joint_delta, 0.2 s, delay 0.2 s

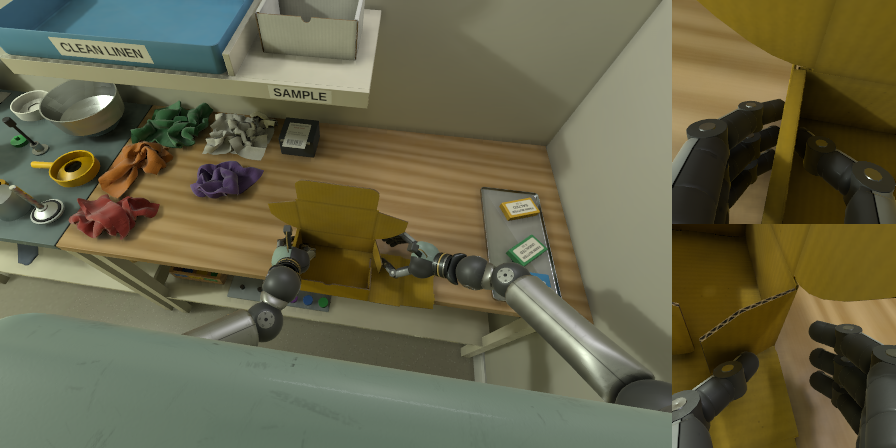R joints 15 35 -45 78 -33 8 88, 511 -77 42, 36 78 -51, 92 -23 31, 40, tips 0 -29 145, 23 28 147, 0 28 146, -23 28 147. L joints -2 28 -53 101 42 -47 116, 486 174 44, 72 10 -69, 11 -99 -3, 4, tips 0 13 143, 23 -7 146, 0 -8 146, -23 -9 145. Torso joints 902. Base. Head 8 59. Camera 118 9 814, 51 8 -86, 15 -99 0

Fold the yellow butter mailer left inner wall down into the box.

R493452506452516560496501t500500500i500501500m500501500r500500500 L500498501489492507508497t500484492i500509496m500510496r500513494 B500500500
